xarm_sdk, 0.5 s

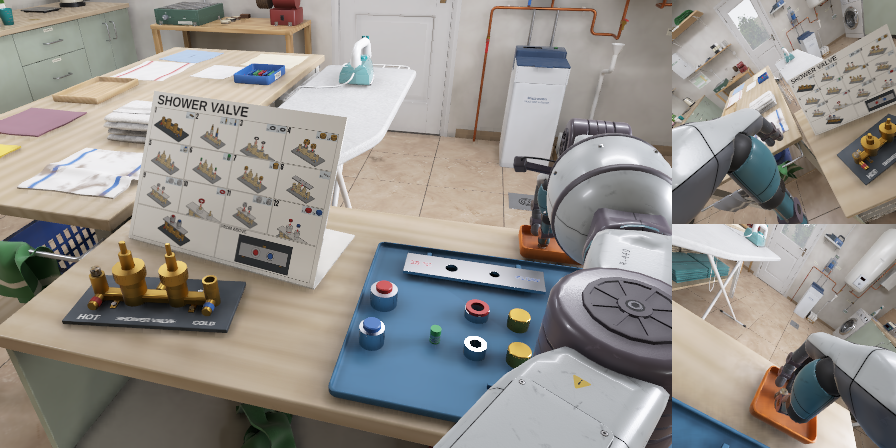R 1046 -547 39, 0 -1 -100, 100 -5 0, 12, tips 21 41 153, 33 73 154, 9 74 154. L 673 349 314, 0 0 -100, -100 0 0, 119, tips 21 14 152, 30 -130 154, 6 -130 154. Camera 165 -341 547, 84 19 -51, 22 -98 -1
right.set_servo_cartesian([1045.9, -547.2, 38.7, 179.7, 0.4, 86.9])
right.set_gripper_position(86)
right.move_thumb(21.2, 41.2, 152.9)
right.move_index(33.3, 73.3, 154.4)
right.move_middle(8.6, 74.0, 154.3)
left.set_servo_cartesian([673.5, 348.6, 314.5, -180.0, 0.0, -90.0])
left.set_gripper_position(850)
left.move_thumb(21.5, 13.7, 151.9)
left.move_index(29.9, -129.6, 153.6)
left.move_middle(5.8, -130.1, 154.5)

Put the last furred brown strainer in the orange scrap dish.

right.set_servo_cartesian([1037.5, -532.7, 79.4, 179.7, 0.4, 86.9])
right.set_gripper_position(152)
right.move_thumb(21.3, 37.0, 152.8)
right.move_index(33.4, 78.5, 154.5)
right.move_middle(8.6, 79.1, 154.3)
left.set_servo_cartesian([673.4, 348.4, 314.5, -180.0, 0.0, -90.0])
